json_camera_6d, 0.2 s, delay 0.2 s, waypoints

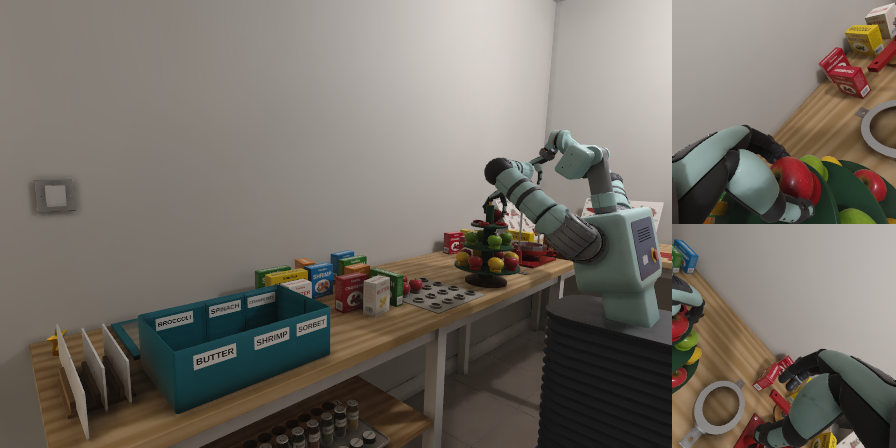R 843 -183 1717, -1 99 15, -65 -12 75, 51, tips 12 7 104, 18 71 105, 4 71 105. L 663 -42 1647, -1 99 15, 65 12 -75, 45, tips 13 -8 105, 18 -64 105, 3 -66 105. Base. Camera 479, 1 -99 -15
{"right": {"position": [0.843, -0.183, 1.717], "rotation": [-0.756, 0.092, -0.648, -0.654, -0.117, 0.747], "gripper": 0.051, "thumb": [0.012, 0.007, 0.104], "index": [0.018, 0.071, 0.105], "middle": [0.004, 0.071, 0.105]}, "left": {"position": [0.663, -0.042, 1.647], "rotation": [0.756, -0.088, 0.649, 0.654, 0.118, -0.747], "gripper": 0.045, "thumb": [0.013, -0.008, 0.105], "index": [0.018, -0.064, 0.105], "middle": [0.003, -0.066, 0.105]}, "base": [0.000, 0.000, 0.000]}

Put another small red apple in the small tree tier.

{"right": {"position": [0.843, -0.183, 1.717], "rotation": [-0.756, 0.093, -0.647, -0.654, -0.118, 0.747], "gripper": 0.052, "thumb": [0.012, 0.006, 0.104], "index": [0.018, 0.071, 0.105], "middle": [0.003, 0.071, 0.105]}, "left": {"position": [0.662, -0.037, 1.648], "rotation": [0.756, -0.089, 0.649, 0.655, 0.118, -0.747], "gripper": 0.052, "thumb": [0.013, -0.004, 0.105], "index": [0.018, -0.068, 0.106], "middle": [0.003, -0.070, 0.106]}, "base": [0.000, 0.001, -0.001]}
